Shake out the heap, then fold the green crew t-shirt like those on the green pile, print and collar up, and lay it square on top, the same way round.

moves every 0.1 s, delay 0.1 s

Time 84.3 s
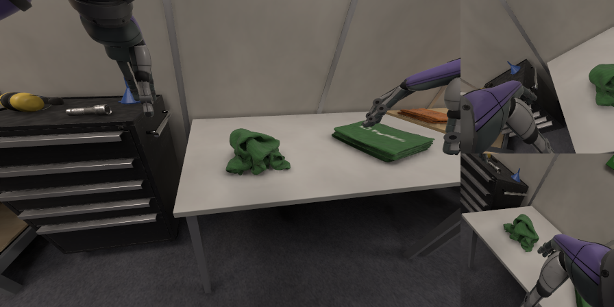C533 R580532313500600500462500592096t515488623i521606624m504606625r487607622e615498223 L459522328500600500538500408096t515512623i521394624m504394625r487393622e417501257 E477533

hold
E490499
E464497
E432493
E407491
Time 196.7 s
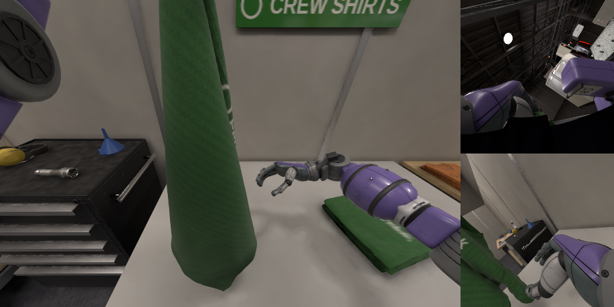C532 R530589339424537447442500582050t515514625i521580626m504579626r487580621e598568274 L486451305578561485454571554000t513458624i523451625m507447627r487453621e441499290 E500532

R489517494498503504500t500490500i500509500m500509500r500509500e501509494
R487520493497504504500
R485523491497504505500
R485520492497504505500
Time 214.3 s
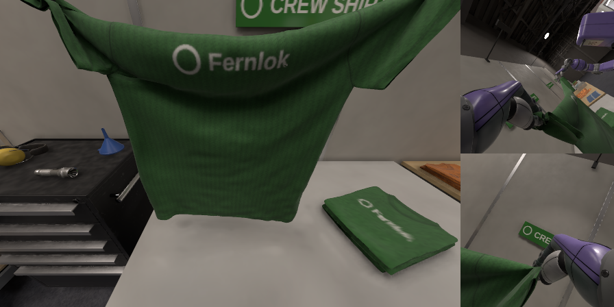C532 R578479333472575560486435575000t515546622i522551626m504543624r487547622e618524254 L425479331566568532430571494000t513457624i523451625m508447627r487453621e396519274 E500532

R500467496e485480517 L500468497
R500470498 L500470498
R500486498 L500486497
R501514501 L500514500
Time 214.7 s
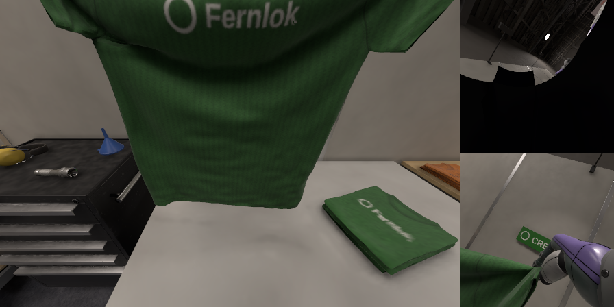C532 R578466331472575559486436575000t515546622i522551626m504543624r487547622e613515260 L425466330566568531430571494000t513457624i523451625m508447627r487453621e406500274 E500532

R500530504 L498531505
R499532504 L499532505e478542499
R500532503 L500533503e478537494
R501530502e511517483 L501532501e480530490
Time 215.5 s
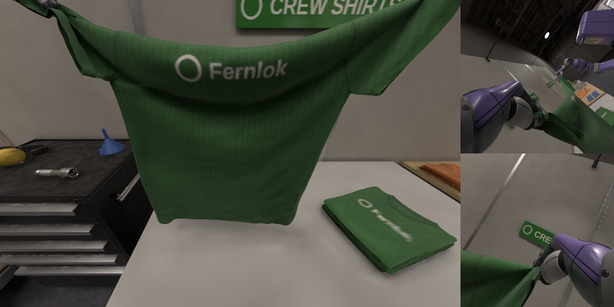C532 R578476334472575560486435575000t515546622i522551626m504543624r487547622e616521257 L425477332566568532430571494000t513457624i523451625m508447627r487453621e399513274 E500532

R500480499 L501479499
R500493500 L500493499
R499497500
hold
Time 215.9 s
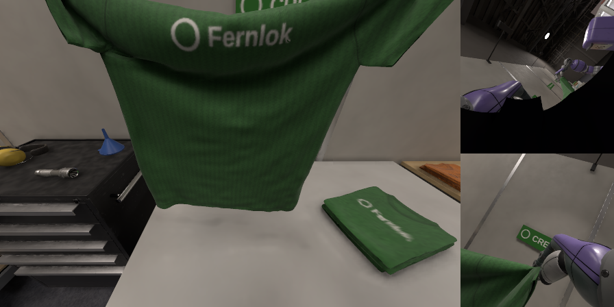C532 R578471334472575559486436575000t515546622i522551626m504543624r487547622e614518260 L425472332566568531429571494000t513457624i523451625m508447627r487453621e403505275 E500532

hold
hold
hold
hold
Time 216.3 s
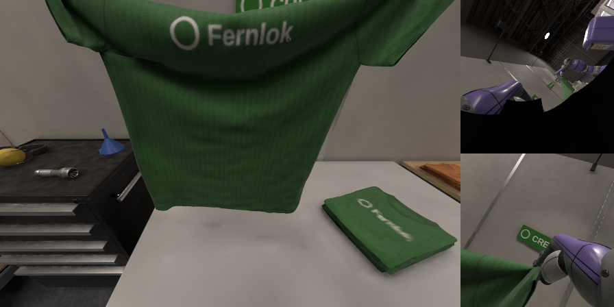C532 R578471334472575560486435575000t515546622i522551626m504543624r487547622e614518260 L425472332566568532429571494000t513457624i523451625m508447627r487453621e403505275 E500532

hold
hold
hold
hold
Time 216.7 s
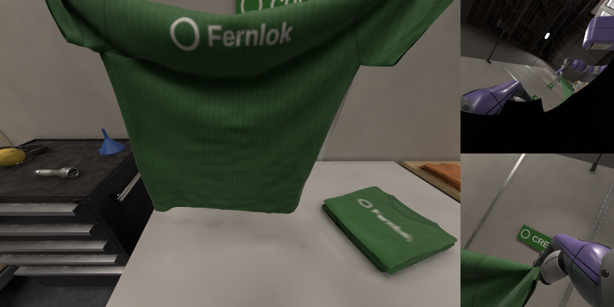C532 R578471334472575560486436575000t515546622i522551626m504543624r487547622e614518260 L425472332566568532429571494000t513457624i523451625m508447627r487453621e403505274 E500532

hold
hold
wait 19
R503505501500499500500 L503504495500499500500
R507510501499498500500 L508509488499497500500
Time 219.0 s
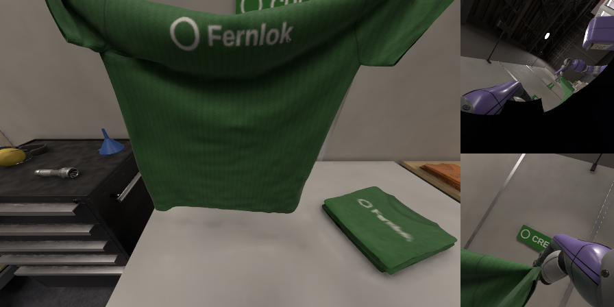C532 R578471334472575560486435575000t515546622i522551626m504543624r487547622e614518260 L425472332566568532429571494000t513457624i523451625m508447627r487453621e401508274 E500532

R510515502498497500500 L512516482499496501500
R511518502498496500500 L516519477499496501500
R513521503498496499500 L518521475498496501500e472531476
R513521503498496499500 L519521474498496501500
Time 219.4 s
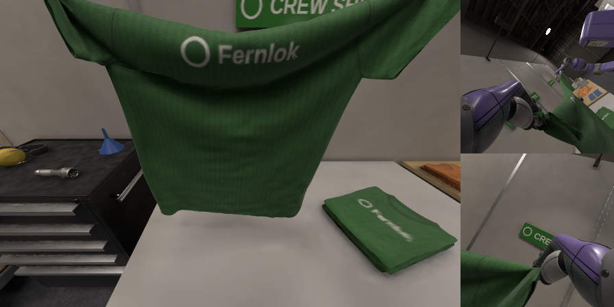C532 R582478335469577556482437576000t515546622i522551626m504543624r487547622e617523257 L431479324562570534429569488000t513457624i523451625m508447627r487453621e389523267 E500532

R513521503498496500500 L519521474498496501500
R513521503498496500500 L519522474498496501500
R513521503498496499500e506508489 L518522475498496502500
R513521503498496499500 L518522475498496502500
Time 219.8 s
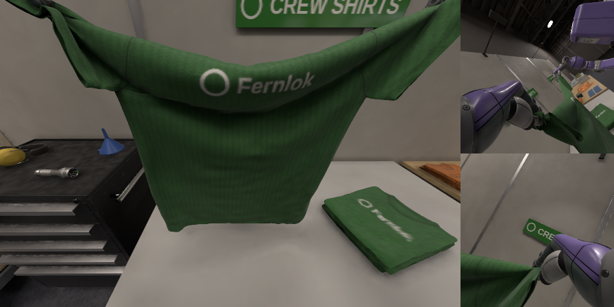C532 R587486336467578553478439576000t515546622i522551626m504543624r487547622e618527255 L438486315559572536428568482000t513457624i523451625m508447627r487453621e382530258 E500532

R512520503498496500500 L518521475498496501500
R512521504498496500500 L518521476497496501500
R510516503 L514516481498497501500
R507513503499498500500 L509513487499498501500
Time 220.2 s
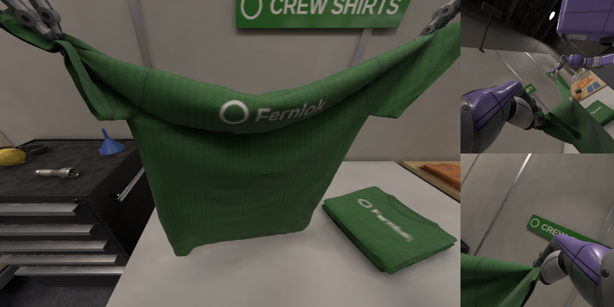C532 R592495337465580549473441576000t515546622i522551626m504543624r487547622e620530251 L445496305555575538428565476000t513457624i523450625m508447627r487453621e377533245 E500532

R501513506499499499500 L503514499499498501500
R496518512498500499500 L498518510498497501500
R492526519498500499500 L495525519496496501500
R491532524498500500500 L494531524496496501500
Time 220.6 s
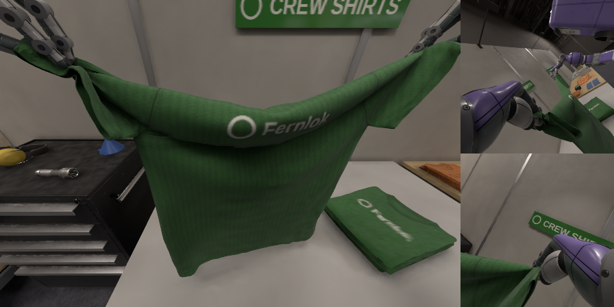C532 R593503341465581547472443577000t515546622i522551626m504543624r487547622e621533251 L447504305552577538428563471000t513457624i523450625m508447627r487453621e375534238 E500532

R490535525498500500500 L494533525496496502500
R490535524498500499500 L493533525496495502500
R490536523498500499500 L493533526497494502500
R491536522498501499500e498508505 L493532525497495502500
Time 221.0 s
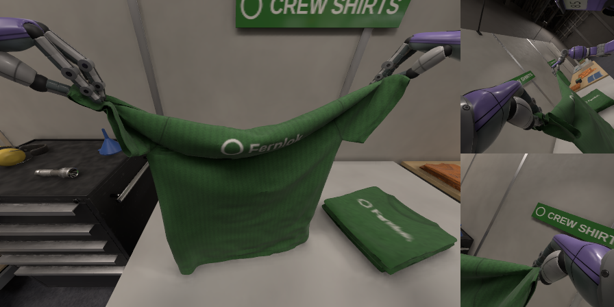C532 R589518351465583544471446579000t515546622i522551626m504543624r487547622e620538254 L444518315548580536429560462000t513457624i523450626m508447627r487453621e375536238 E500532

R491538522499502498500 L493532526497495502500e501505506
R491536522499503498500 L493531526497494501500e502504507
R490537522499503498500 L493530526497494501500e502505508
R491539522499503498500 L493532527497494501500e502507508
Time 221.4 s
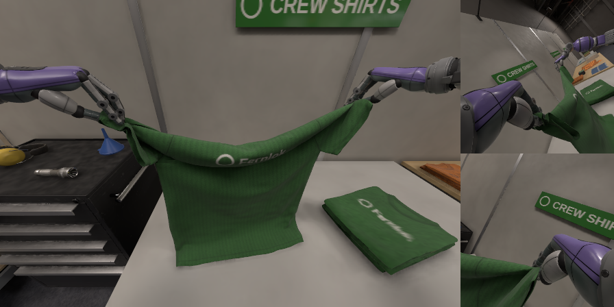C532 R585534361469585543472448581000t515546622i522551626m504543624r487547622e618541257 L441532326543583536431556454000t513457624i523450626m508447627r487453621e376539241 E500532

R491538522499503498500 L493530527497494501500
R491537521499504497500 L492530527497494501500
R491539520499504497500 L493531527497494501500
R491539519499504498500 L493530526498494501500
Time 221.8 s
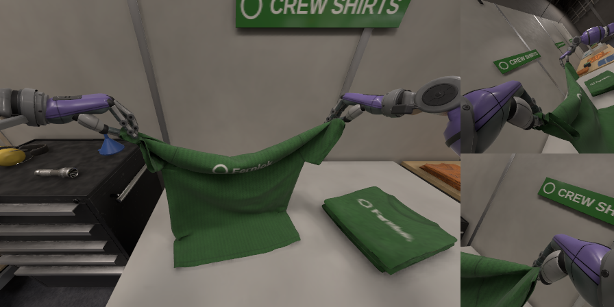C532 R582549369473586543474451583000t515546622i522551626m504543624r487547622e616545261 L438543337540585535434553447000t513457624i523450626m508447627r487453621e377542245 E500532

R491538517499503498500 L493529525498494501500
R490540515499503497500 L493530526498494501500
R489539514500503497500 L493530525498495500500
R489540513500504498500 L493531525498496500500
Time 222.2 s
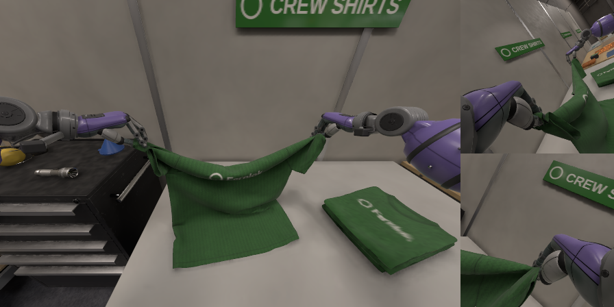C532 R578565376478588543476453585000t515546622i522551626m504543624r487547622e612551265 L435556348536586535438551440000t513457624i523450626m508447627r487453621e379547251 E500532

R490540511499504498500 L493530524498496499500
R490540511499503498500 L494530523498496499500e508510514
R489541511499503498500e488514509 L494530523498496499500
R488542510499503497500e487515509 L494531524498496500500
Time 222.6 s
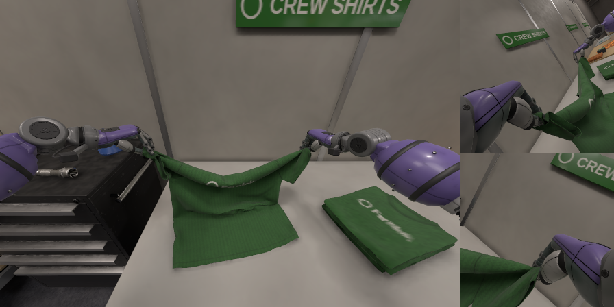C532 R573585382484589543479455587000t515546622i522551626m504543624r487547622e606559270 L432571359536587534442549435000t513457624i523450626m508447627r487453621e384553259 E500532

R488540509500503497500e485516508 L494530523499496500500
R488544508499504498500 L494531522498496499500
R488542507499504498500 L494530522498496499500
R488542506499503498500 L494530522498496500500
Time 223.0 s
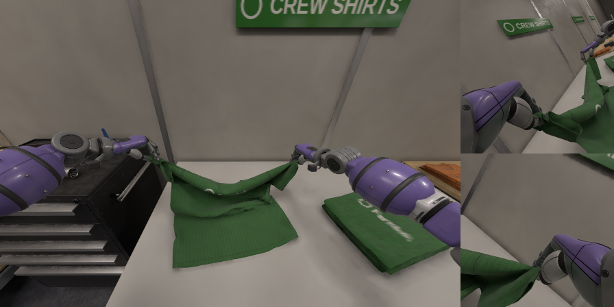C532 R568603386489590542482457588000t515546622i522551626m504543624r487547622e599567274 L429585369535588533447548430000t513457624i523450626m508447627r487453621e391559266 E500532

R491532504500502498500 L496523517499497500500
R494523502500502498500 L497517512
R498511501 L498508505500498500500
hold
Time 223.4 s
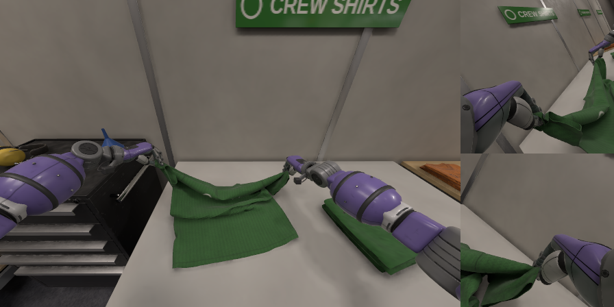C532 R564616387493591542484458589000t515546622i522551626m504543624r487547622e594573275 L428594376534588533449547428000t513457624i523450626m508447627r487453621e396562271 E500532

hold
L500500500
hold
hold
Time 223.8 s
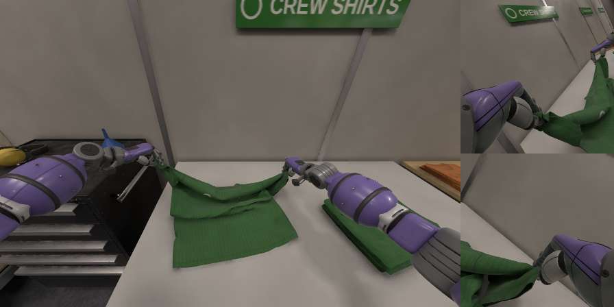C532 R564616387493591542484458589000t515546622i522551626m504543624r487547622e594573275 L428594376534588533450547427000t513457624i523450626m508447627r487453621e395562271 E500532

hold
E501503
E506520
E513546
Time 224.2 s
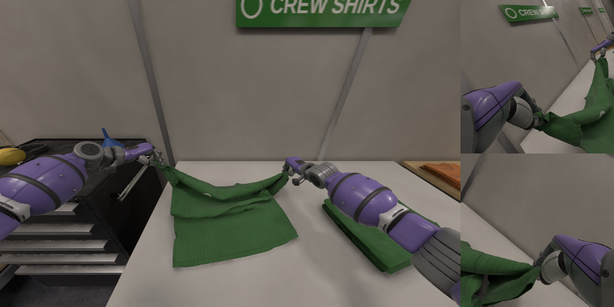C533 R565616387493591542484458589000t515546622i522551626m504543624r487547622e594572275 L429593376534588533449547428000t513457624i523450626m508447627r487453621e396562271 E500533

E519567
E519568
E513548
hold
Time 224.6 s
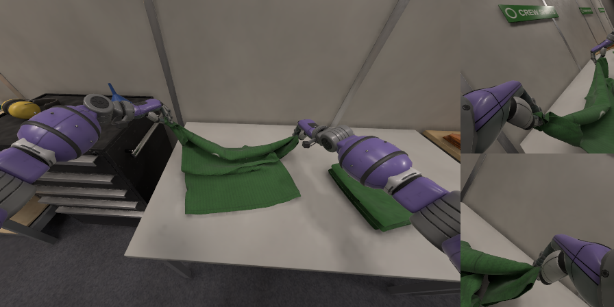C548 R577610384496591542491458590000t515546622i522551626m504543624r487547622e597566270 L440587384537588531444547432000t513457624i523450626m508447627r487453621e399556281 E504548

hold
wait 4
Rt504526486i497478489m501494496
Rt503514493i498488495m500504500r499507501
Rt501490501i500509500m498522504r499519501
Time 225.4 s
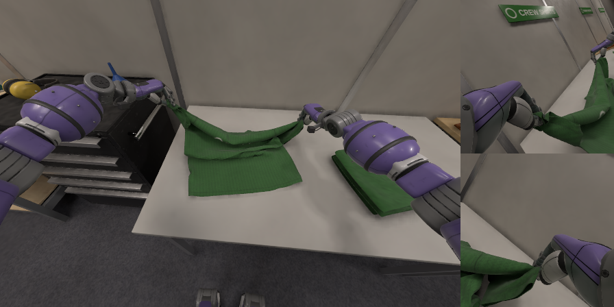C550 R578609384496591542492458590000t514546622i522551626m504543624r487547622e598565269 L441587384537588530444547432000t513457624i523450626m508447627r487453621e400555282 E505550

Rt501472503i500520500m498532503r498527500
Rt501469504i500523500m499528502r500521499
Rt500478501i499517499m502514498r502511499
Ri499509499m502505498r502505499
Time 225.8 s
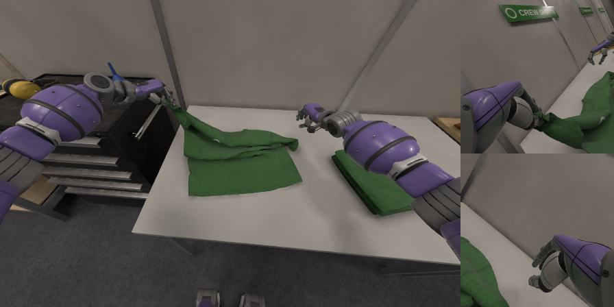C550 R578609384496591542492458590030t516525625i522568626m502572627r486573622e598565269 L441587384537588530444547432000t513457624i523450626m508447627r487453621e400555282 E505550

Rt499497499
Rm500501500
hold
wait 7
R495491493499500500500
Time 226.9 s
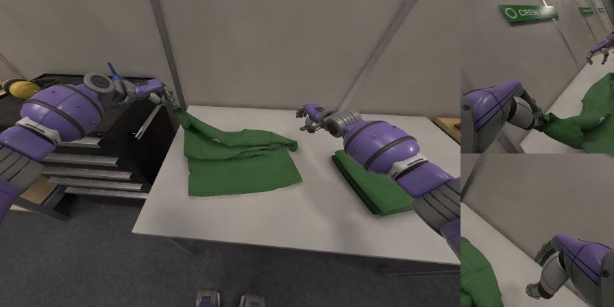C550 R578609384496591542492458590046t515516624i521577625m504577625r488578621e598565269 L441587384537588530444547432000t513457624i523450626m508447627r487453621e400555282 E505550

R490482485497500500500
R485475477495500500500
R479474473494500499500
R475482473494500499500
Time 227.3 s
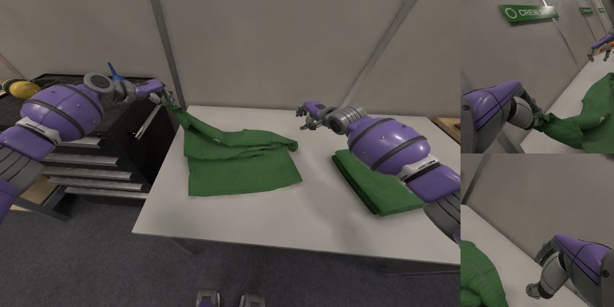C550 R574602378497592539492461592046t515516624i521577625m504577625r488578621e602564266 L441587384537588530444547432000t513457624i523450626m508447627r487453621e400555282 E505550

R471492473494500500500e506498494
R468499474495500500500e502501497
R464501475495500500500
R461503476495499500500
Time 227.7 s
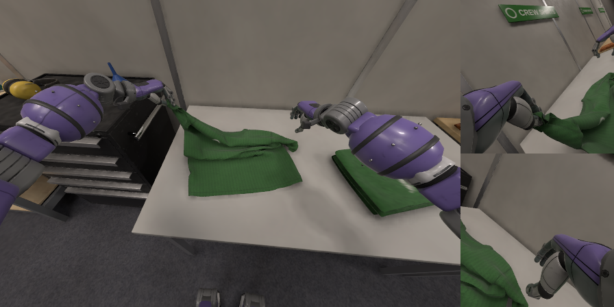C550 R563597366498595532492468594046t515516624i521577625m504577625r488578621e604564263 L441587384537588530444547432000t513457624i523450626m508447627r487453621e400555282 E505550

R459503477496499500500
R457504478496500499500
R456505478495500499500
R454505479495500500500e480510514
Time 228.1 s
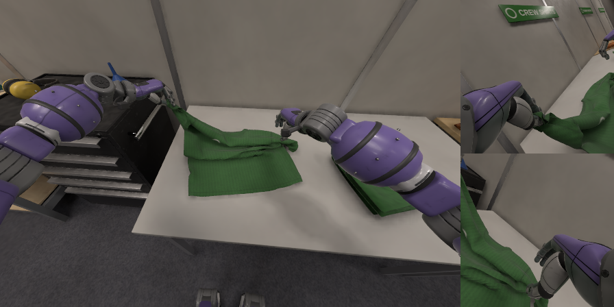C550 R546599356498597526491474596046t515516624i521577625m504577625r488578621e600568265 L441587384537588530444547432000t513457624i523450626m508447627r487453621e400555282 E505550

R453505479496500500500e478509515
R452505480496500499500
R453506481495499499500
R455507481495499500500
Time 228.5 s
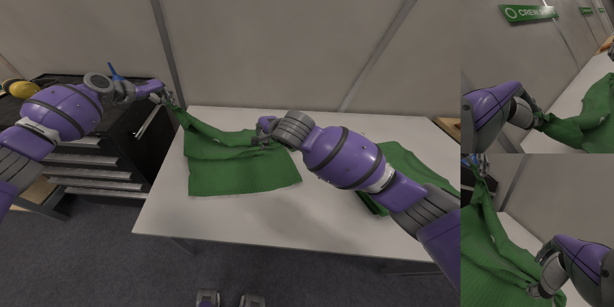C550 R526601347498598520492480598046t515516624i521577625m504577625r488578621e590573271 L441586384537588530444547432000t513457624i523450626m508447627r487453621e399555282 E505550

R457507482496500500500
R458508483496500500500
R458510483496500499500e467508511
R458512483496500499500e467507509
